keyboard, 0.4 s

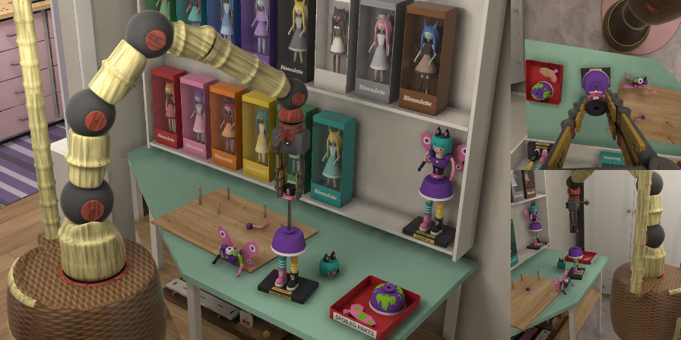R 90 961 1856, 0 100 0, -88 0 48, 36. Base. Camera 2064, 0 44 90, 100 1 0

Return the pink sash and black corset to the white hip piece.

> f13 s1 x4
